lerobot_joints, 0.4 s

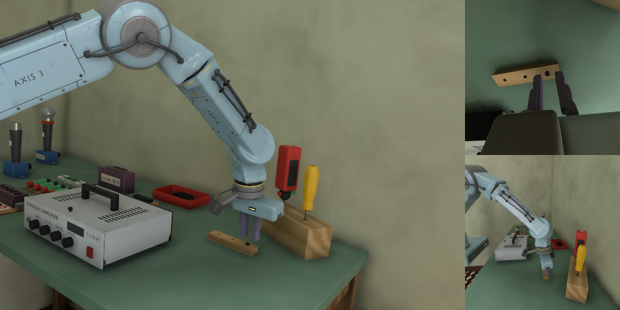R joints 36 54 18 80 -30 49 -27, 635 -265 44, 13 1 -99, 1 -100 0, 19. Torso joints 480. Base. Camera -45 -663 352, 82 55 -18, 57 -82 10
{"j1.pos": 36.2, "j2.pos": 54.3, "j3.pos": 18.2, "j4.pos": 79.6, "j5.pos": -29.6, "j6.pos": 49.0, "j7.pos": -27.4, "grip.pos": 26, "t1.pos": 479.9, "forward.pos": 0.0, "left.pos": 0.0, "turn_left.pos": 0.0}

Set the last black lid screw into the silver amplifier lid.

{"j1.pos": 36.1, "j2.pos": 54.8, "j3.pos": 18.0, "j4.pos": 80.0, "j5.pos": -29.5, "j6.pos": 47.8, "j7.pos": -26.9, "grip.pos": 26, "t1.pos": 479.9, "forward.pos": 0.0, "left.pos": -0.2, "turn_left.pos": 0.0}
